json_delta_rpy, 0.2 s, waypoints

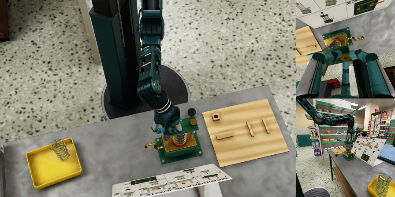R 331 -441 226, -1 1 -100, -99 13 1, 22, tips 0 -20 151, 16 9 151, -17 10 151. Base. Camera 599 -1050 1668, -23 42 -88, 90 42 -4

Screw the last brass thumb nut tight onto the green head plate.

{"arm": {"position": {"x": -0.4, "y": 1.0, "z": 0.4}, "rotation": {"roll": -0.5, "pitch": 0.2, "yaw": -28.5}, "grip": 0.04, "thumb": {"thumb_x": 0.0, "thumb_y": 11.5, "thumb_z": -5.5}, "index": {"index_x": -14.5, "index_y": -8.5, "index_z": -7.5}, "middle": {"middle_x": 16.5, "middle_y": -9.5, "middle_z": -9.0}}}
